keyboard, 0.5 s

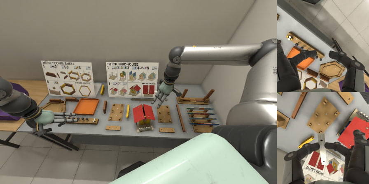R 174 522 418, 0 100 1, -76 1 -65, 10, tips 0 -16 129, 23 83 143, 0 11 130, -23 86 142. L -440 517 209, 0 100 0, -83 0 -56, 28, tips 0 24 129, 23 -103 129, 0 -22 130, -23 -101 131. Base. Camera 681, 0 74 67, 100 0 0

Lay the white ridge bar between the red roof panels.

R> a77 f1 s67 e20 x10
